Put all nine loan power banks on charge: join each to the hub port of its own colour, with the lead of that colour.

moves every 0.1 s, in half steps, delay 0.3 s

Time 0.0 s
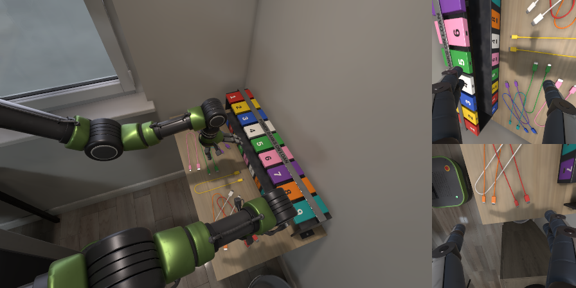C555 R520681287500600500595500530126t500425646i512574647m488574647e464595256 L508681371546588514416548474126t500575645i512426647m488426647e414627341

R493496496 L498498499
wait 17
R495500497501498498500t500501500i500499500m500499500e493512498 L494502495500502500500t500499500i500501500m500501500
R505522503513490488500t500509500i500491500m500491500e475564485 L479520485501510496500t500491500i500509500m500509500
R513550509524480476500t500512500i500488500m500488500 L459542473502522493500t500488500i500512500m500512500
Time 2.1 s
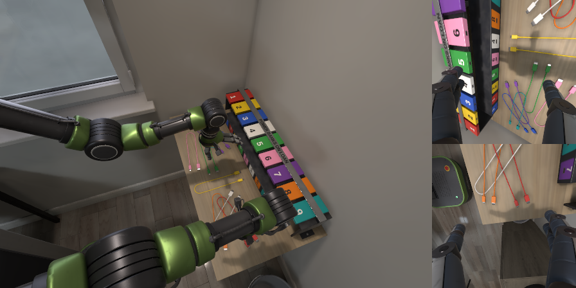C555 R521682287500600500595500530126t500425646i512574647m488574647e465594256 L508681371546588514416548474126t500575645i512426647m488426647e414627341

R503576503532470468500t500511500i500489500m500489500 L438564458502530491500t500489500i500511500m500511500
R486590496535462463500t500510499i500490499m500490499 L423572450501536489500t500489500i500511500m500511500
R459594483534456461500t500511500i500489500m500489500 L410574443501538489500t500489500i500511500m500511500
R437590471530454462500t500511500i500489500m500489500 L403572441501540489500t500489500i500511500m500511500
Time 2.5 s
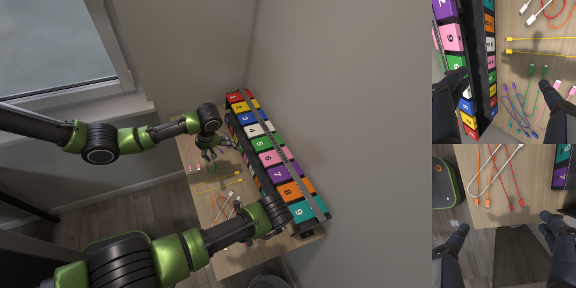C555 R523689289510599512591486539109t500436646i512562647m488562647e457610251 L503687367550586510415551483110t500564646i512437647m488437647e407634339

R413576461525454465500t500512500i500488500m500488500 L396566439503540491500t500489500i500511500m500511500
R399562455520456469500t500511498i500489497m500489497 L393558440503542491500t500489498i500511497m500511497
R390548451515458473500t500511494i500489493m500489493 L388548439504542493500t500489494i500511493m500511493
R385538450512460476500t500512488i500488487m500488487 L384540440504540493500t500488489i500512488m500512488
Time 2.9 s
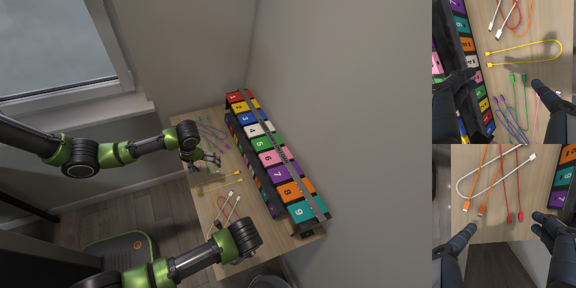C555 R514705285525590535572459556085t500448646i512550647m488550647e435636239 L487700357556583498417556503085t500552646i512449647m488449647e387645332

R383528449508462479500t500512485i500488486m500488486 L381532441505540494500t500487485i500513486m500513486
R381520450505464482500t500511489i500489490m500489490 L379526444507540494500t500489489i500511490m500511490
R380510448504466484500t500511494i500489495m500489495 L379516444507540494500t500489494i500511495m500511495
R380504448502466485500t500510498i500490499m500490499 L377510444507540494500t500490498i500510499m500510499
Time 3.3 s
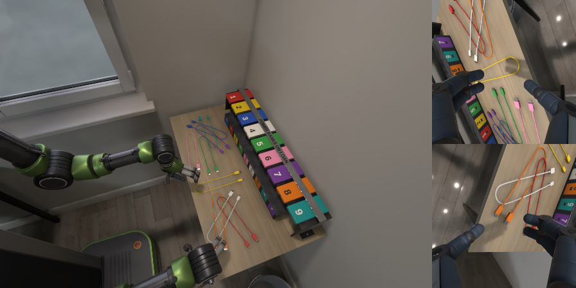C555 R494713277528583549549444567054t500464635i512534635m488534635e409649226 L467708346558581486423559525055t500537636i512465636m488465636e365651325

R382498447500468485500t500506500i500495500m500495500 L376500447507540494500t500494499i500506499m500506499
R383492449500468485500t500505500i500495500m500495500 L375492449507540494500t500494499i500505499m500505499
R383486449499468488500t500504498i500497499m500497499 L375484451507540496500t500495498i500503499m500503499
R383480451499468490500t500502500i500498500m500498500 L376478453507540496500t500498500i500502500m500502500
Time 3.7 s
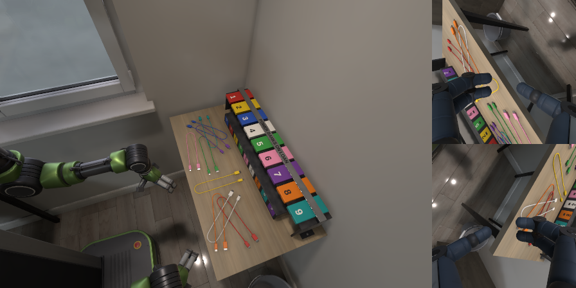C555 R473714268524580555528440575031t500475630i512523631m488523631e385652216 L445710336556579475434560545031t500525630i512477631m488477631e342651319

R383474451497470490500t500504498i500497499m500497499 L376470455507540496500t500496498i500503499m500503499
R385468450497470488500t500500501i500499500m500499500 L377464457507542496500t500500501i500501500m500501500
R385462450495470489500i500500501m500500501 L380456460510540497500
R390456451495468489500i500501500m500501500 L385452463510540497500i500499501m500499501
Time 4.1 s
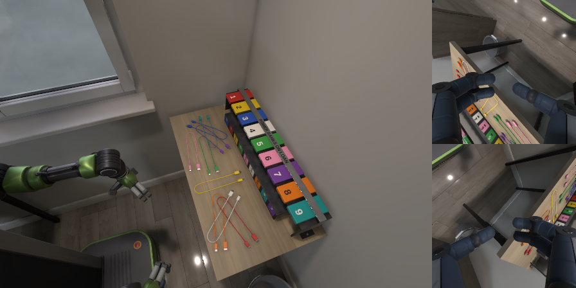C555 R453711259519579559509439579025t500478629i512520630m488520630e364648208 L423707327550579465450559563025t500521629i512480630m488480630e321645313

R395452454493470492500i500501500m500501500 L397452470510536497500
R400448457493470492500 L414456475508532498500
R411448461494474493500 L445470485506520498500
R426452468494476493500 L475484493
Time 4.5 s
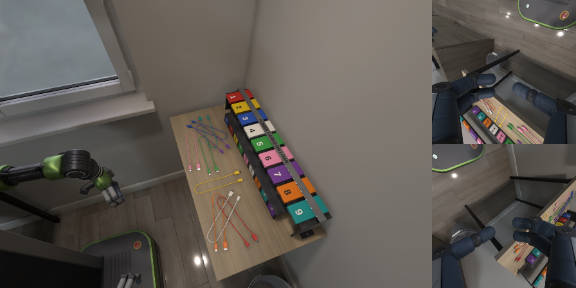C555 R433703250513580559490442581025t500478630i512520631m488520631e344640200 L402699320543581459468556576024t500521630i512480631m488480631e301635309

R454468478 L495496497
hold
R498496499500498500500
hold
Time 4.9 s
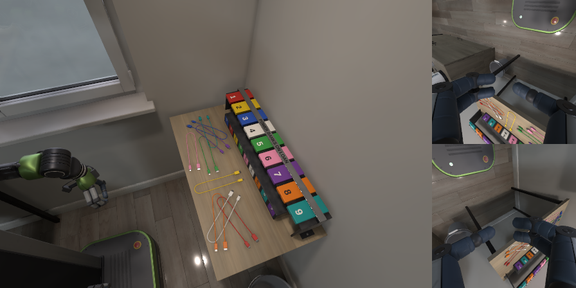C555 R418695244508581558475446580025t500478630i512521630m488521630e331630194 L395695318540581457475554580025t500521630i512480631m488480631e295629307

hold
R500500500
B504503500
B512508501
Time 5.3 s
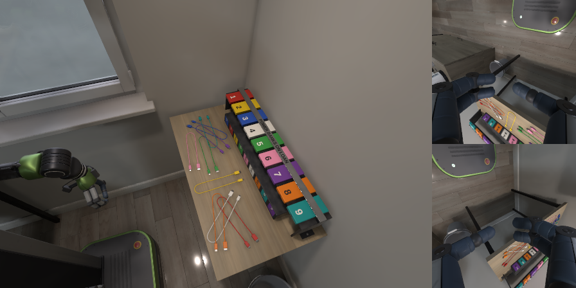C555 R418694244508581558475446580025t500478630i512521630m488521630e330629195 L395695318539581457475554580025t500521630i512480631m488480631e295629308

B521515502
B530521503
B538526503
B545531504
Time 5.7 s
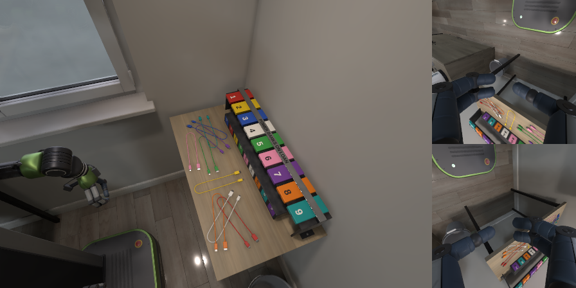C555 R420694247508581558474445580025t500478630i512521630m488521630e333629199 L398694322540581458475554580025t500521630i512480631m488480631e298629312

B549535504
B552537505
B554538505
B555538505
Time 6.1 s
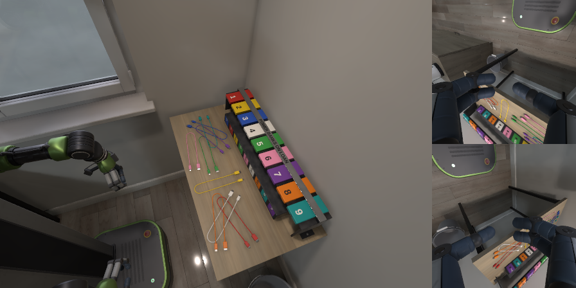C555 R435695267507581558474446580025t500478630i512521630m488521630e348629217 L412695341540581458474554580025t500521630i512480631m488480631e311630329

B554537504
B551535504
B547533504
B541529504
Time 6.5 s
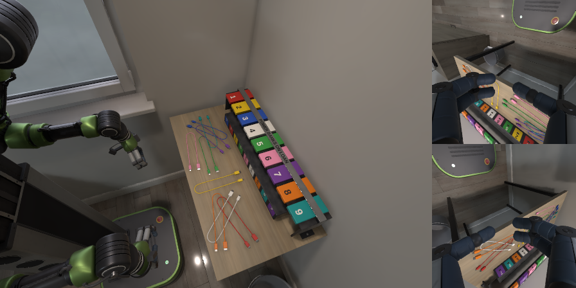C555 R452694291506581558473446579025t500478630i512521630m488521630e366629239 L428695365541581458473554579025t500521630i512480631m488480631e328629351

B533523503
B525517502
B517512502
B508506501
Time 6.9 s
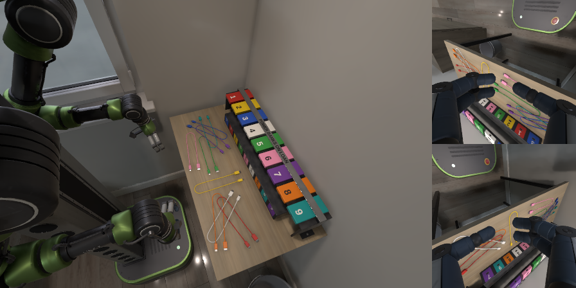C555 R466695310505582558472446579025t500478630i512521630m488521630e380629257 L441695384541581458472555579025t500521630i512480631m488480631e340629368

hold
hold
hold
hold
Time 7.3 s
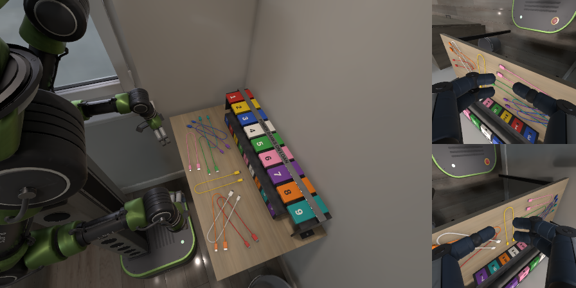C555 R469695314505582558472446579025t500478630i512521630m488521630e383629261 L443695388541581459472555579025t500521630i512480631m488480631e343629373

hold
hold
R501508502e500508500 L501508502e500508500
R500522500e500524500 L500522500e500524500
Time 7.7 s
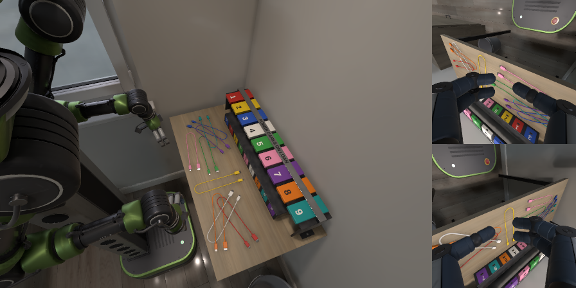C555 R469694314505581558471446579025t500478630i512521630m488521630e383629261 L443695387541581459472554579025t500521630i512480631m488480631e343629372

R499542498e500540500 L499542498e500540500
R500554500e500550500 L500554500e500550500
R502556499e500552500 L502556499e500552500
R502548501e500552500 L502548501e500552500
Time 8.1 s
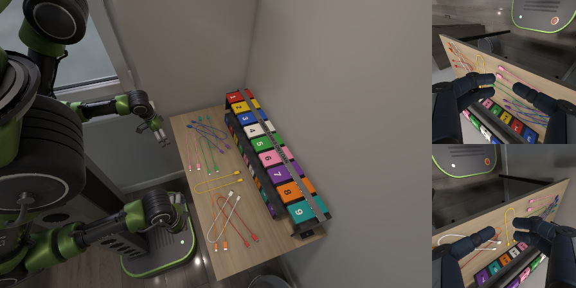C555 R469698314505581558471446579025t500478630i512521630m488521630e383632261 L443698388541581459472554579025t500521630i512480631m488480631e343633373

R502532499e500538500 L502532499e500538500
hold
R500504500 L500504500
hold
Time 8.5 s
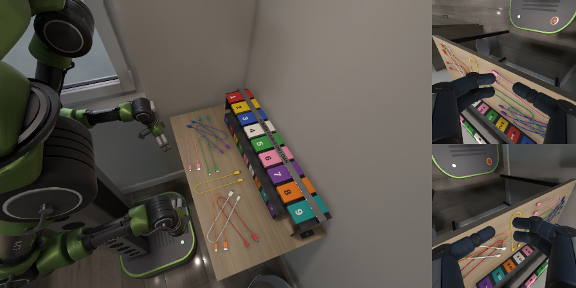C555 R469707314505581558471446579025t500478630i512521630m488521630e383641261 L443707388541581459472554579025t500521630i512480631m488480631e343642373

hold
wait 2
R500490500e500492500 L500492500e500492500
R500476500e500476500 L500476500e500476500
R500458500e500460500 L500458500e500460500
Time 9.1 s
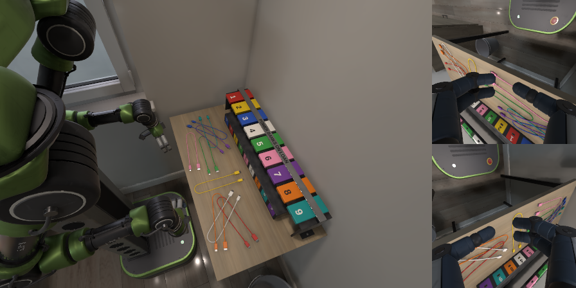C555 R469707314505581558471446579025t500478630i512521630m488521630e383642261 L443708388541581459472554579025t500521630i512480631m488480631e343642373

R500444500e500450500 L500442500e500450500
R502440499e500448500 L502438499e500448500
R502442499e500448500 L502442499e500448500
R502446501e500448500 L500448500e500448500
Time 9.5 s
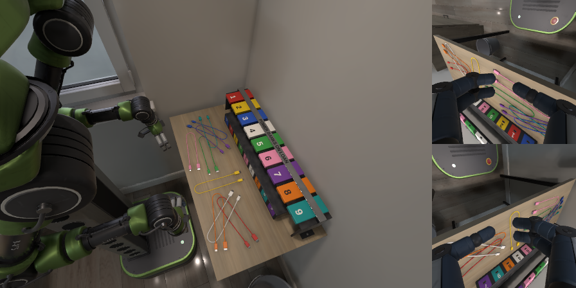C555 R469701314505581558471446579025t500478630i512521630m488521630e383636261 L443701387541581459472554579025t500521630i512480631m488480631e343636373

R501448502e500448500 L501448502e499448498
R501448502e500448500 L501450502e499448498
R500454500e500448500 L502454499e502450499
R500466500e500454500 L502466499e502454501
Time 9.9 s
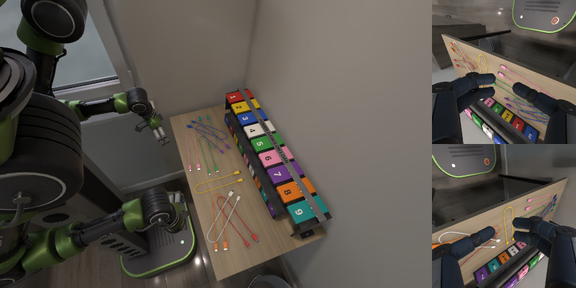C555 R469691314505581558471446579025t500478630i512521630m488521630e383627261 L443691387541581459472554579025t500521630i512480631m488480631e343627373

hold
hold
hold
hold
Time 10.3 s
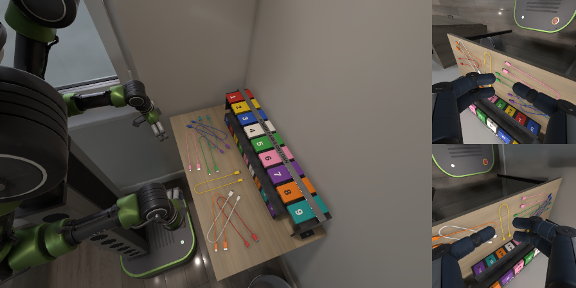C555 R469684314505581558471446579025t500478630i512521630m488521630e383619261 L443685387541581459472554579025t500521630i512480631m488480631e343619373

hold
L531510507506516507500
L564522512514534511500
L597530519521550515500
L610534520523556516500
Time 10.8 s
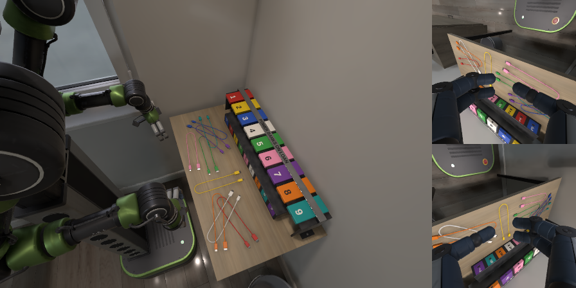C555 R469684314505581558471446579025t500478630i512521630m488521630e383619261 L444685388540582459473554580025t500521630i512480631m488480631e344620374

L617536522527560515500
L616536520529560512500
L616536518530560510500
L613536517531560507500
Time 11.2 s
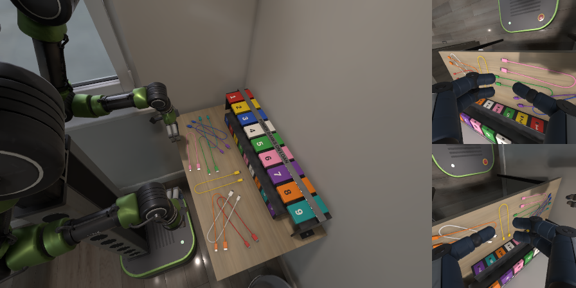C555 R469684314505581558471446579025t500478630i512521630m488521630e383619261 L461691391519590461497541591025t500521630i512480631m488480631e366634385

L611536517530560504500
L611538517531560499500
L609542518530560495500
L603546518531560493500
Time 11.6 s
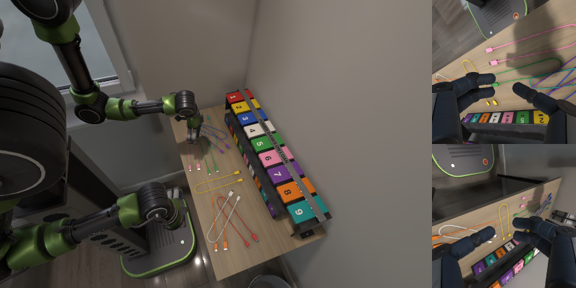C555 R469684314505581558471446579025t500478630i512521630m488521630e383619261 L481698395501597474530524592025t500521630i512480631m488480631e389641389

L588554516529556492500
L570562511524548491500
L543564506514532492500
L520558503
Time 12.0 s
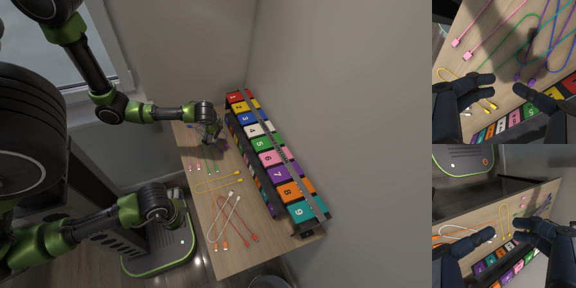C555 R469684314505581558471446579025t500478630i512521630m488521630e383619261 L500706398497600493562507578025t500521630i512480631m488480631e405641390

L503538503
hold
L498504501
hold
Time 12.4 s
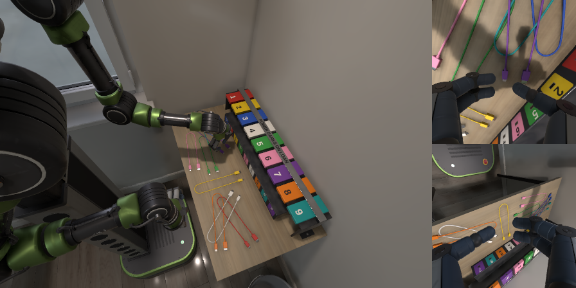C555 R469684314505581558471446579025t500478630i512521630m488521630e383619261 L506716399499600500573501569025t500521630i512480631m488480631e409641389

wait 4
L498498499
hold
hold
hold
L498514501
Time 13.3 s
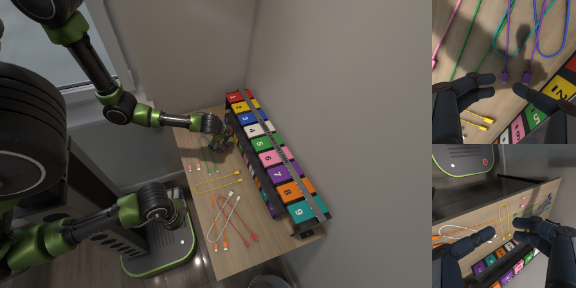C555 R469684314505581558471446579025t500478630i512521630m488521630e383619261 L506717399500600500572500569025t500521630i512480631m488480631e409641389

L499528502502498499500
L499538502
L501538502502498499500
L500538500500498500500
L500536500
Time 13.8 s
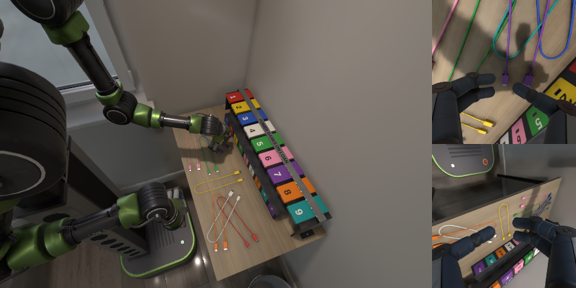C555 R469684314505581558471446579025t500478630i512521630m488521630e383619261 L506721399500600500572500569025t500521630i512480631m488480631e410641389

L500532500
L500524500
L498514501
hold
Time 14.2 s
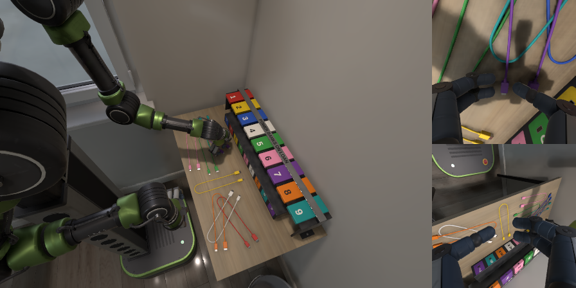C555 R469684314505581558471446579025t500478630i512521630m488521630e383619261 L506728399500600500571500570025t500521630i512480631m488480631e413641389

Lt500497501i500504500m500504500
Lt500496501i500505500m500505500
Li500505500m500505500
Lt500496501i500505500m500505500
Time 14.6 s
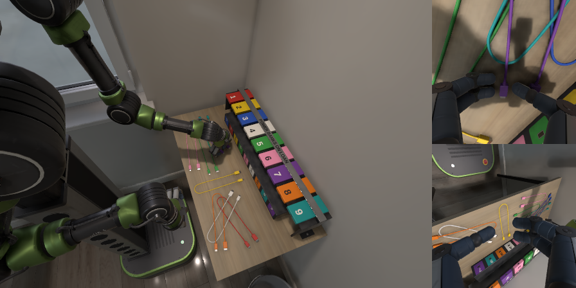C555 R469684314505581558471446579025t500478630i512521630m488521630e383619261 L506728400501600501571499570023t500520629i512480631m488480631e413641389

Lt500496501i500505500m500505500
Li500505500m500505500
Lt500497501i500505500m500505500
L496508499t500502501i500505500m500499500
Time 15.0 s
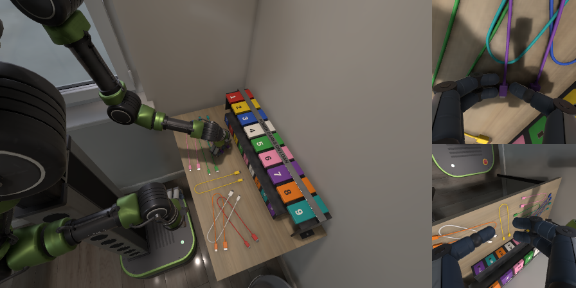C555 R469684314505581558471446579025t500478630i512521630m488521630e383619261 L506728400501600501571499570012t500515628i512486630m488486630e413641389

Li500505500m500499500
Li500505500
Li500505500
Li500505500
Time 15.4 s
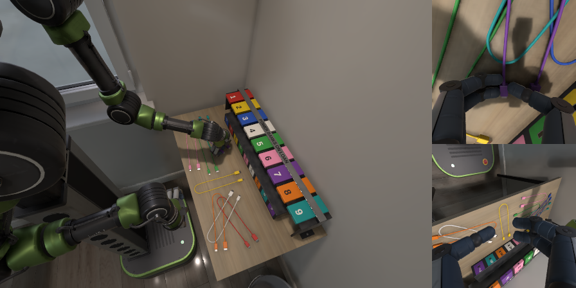C555 R469684314505581558471446579025t500478630i512521630m488521630e383619261 L506728400501600501571499570008t500514628i512491630m488487630e413641389

Li500505500
Li500505500
Li500505500
Li500501500
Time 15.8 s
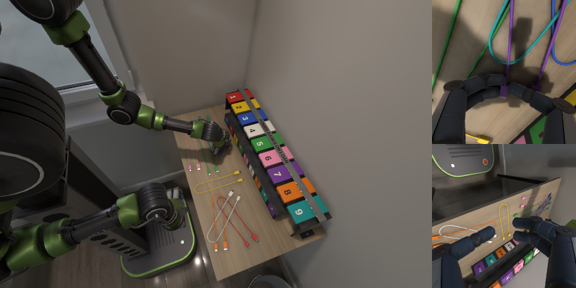C555 R469684314505581558471446579025t500478630i512521630m488521630e383619261 L506728399501600501571499570007t500515628i512494631m488487630e413641389

Lt500499500i500502499m500502499
Lt500497499i500503498m500503499
Li500503498
hold
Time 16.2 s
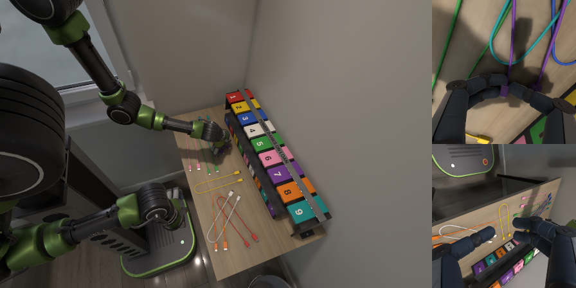C555 R469684314505581558471446579025t500478630i512521630m488521630e383619261 L506728399500600501571499570007t500515628i512495631m488487630e413641389

hold
L496500501
L496494501
L498486501
L498480499
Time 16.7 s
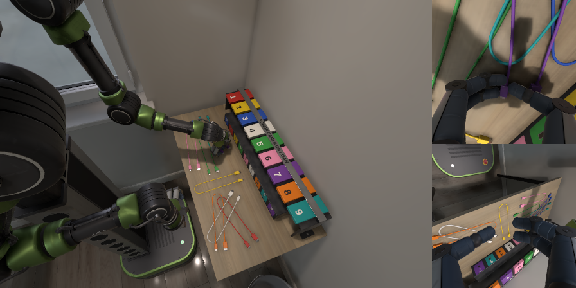C555 R469684314505581558471446579025t500478630i512521630m488521630e383619261 L506728399500600500571499570006t500515628i512496630m488488630e413641389

L483472492500506500500
L464468484500512500500
L441464476500522500500
L421462471500530500500
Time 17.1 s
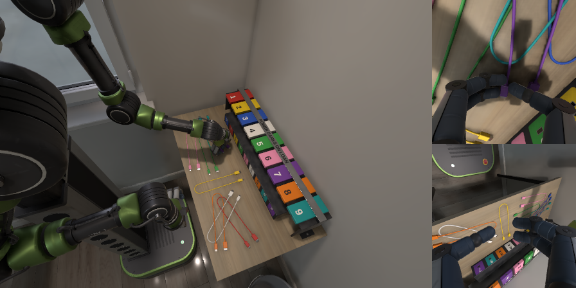C555 R469684314505581558471446579025t500478630i512521630m488521630e383619261 L505726399500600500572500570006t500515628i512495630m488488630e411641389

L398470474500536500500
L383482478500540500500
L377502486500542500500
L379516494498542501500
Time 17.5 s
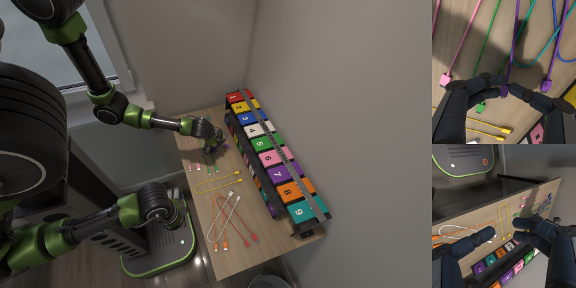C555 R469684314505581558471446579025t500478630i512521630m488521630e383619261 L493719395500600501582500557006t500515628i512495630m488488630e395641390

L397530503498538501500
L415538510500530500500
L439538512500518500500
L457534511
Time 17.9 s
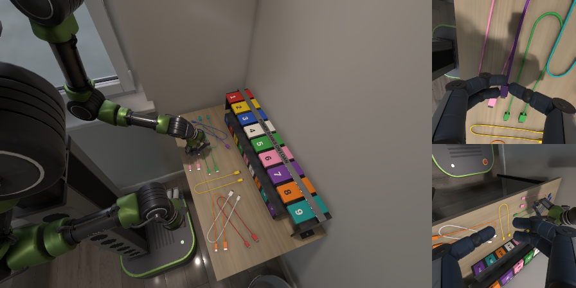C555 R469684314505581558471446579025t500478630i512521630m488521630e383619261 L472721393500600500594500535006t500515628i512495630m488488630e374637391

L477520507t500499500i500498499m500500499
L488510503t500504501i500490500m500495500
Lt500506501i500485500m500492500
Lt500507501i500486500m500492500
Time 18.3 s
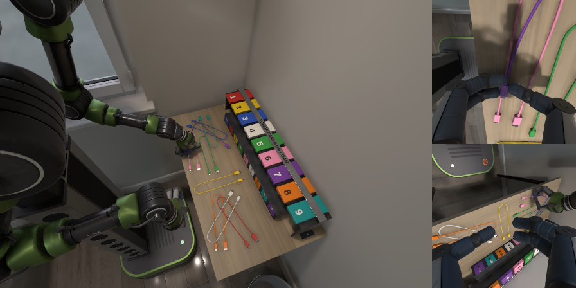C555 R469684314505581558471446579025t500478630i512521630m488521630e383619261 L463727395500600500596500527006t500515628i512495631m488488630e368635389

hold
Lt500502500i500496500m500498500
hold
L500496500
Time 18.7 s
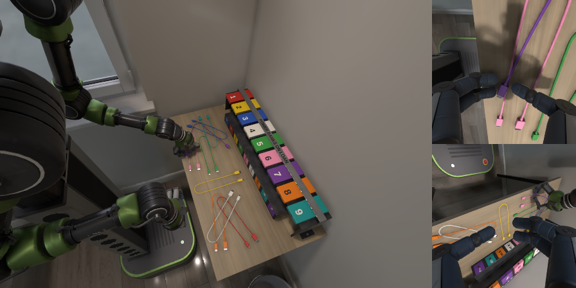C555 R469684314505581558471446579025t500478630i512521630m488521630e383619261 L462727395500600500596500527024t500521629i512480630m488480630e367635389

L502480499
L502460499
L502446499
L500444500
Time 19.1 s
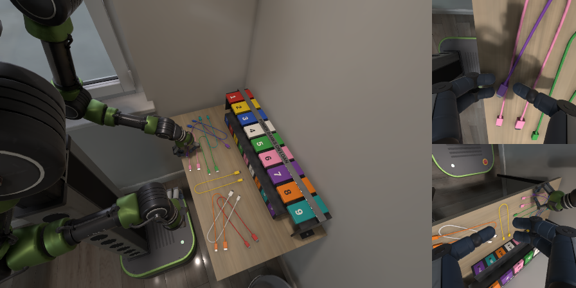C555 R469684314505581558471446579025t500478630i512521630m488521630e383619261 L462726395500600500596500527025t500522629i512479630m488479630e367635389

L500460500
hold
hold
hold
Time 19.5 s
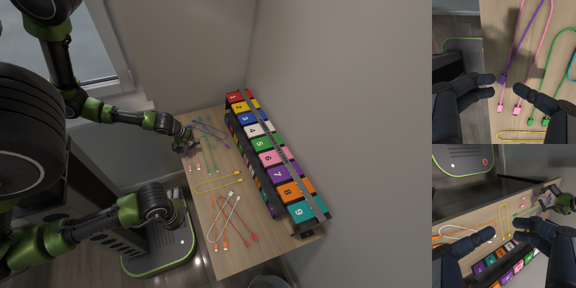C555 R469684314505581558471446579025t500478630i512521630m488521630e383619261 L463717395500600500596500527025t500522629i512479630m488479630e364634389

hold
hold
hold
L502500499
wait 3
L503486512500476500500
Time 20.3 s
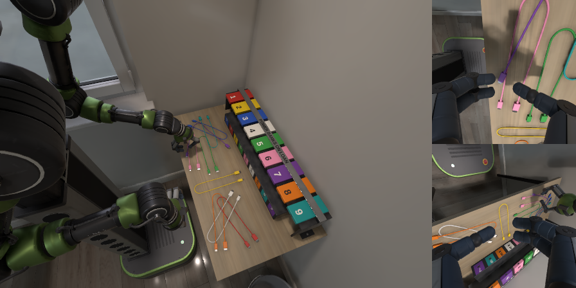C555 R469684314505581558471446579025t500478630i512521630m488521630e383619261 L463717395500600500596500527025t500522629i512479630m488479630e364634390

L506474521500452500500
L509466531500432500500
L509466537500428500500
L510470541502426499500
L511474545502428501500
